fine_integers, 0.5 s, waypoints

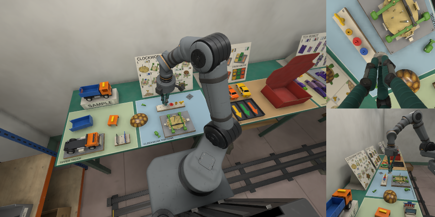R 493 22 135, 1 0 -100, -98 -18 -1, 9. Base. Head -13 54. Camera 11 152 767, 57 -14 -81, -23 -97 0
49308,2210,13547,-24052,20069,-153,933,0,0,0,-2349,9503

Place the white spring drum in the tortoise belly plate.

40372,-1615,14147,-24124,20128,-43,666,1,-26,0,-2343,9504
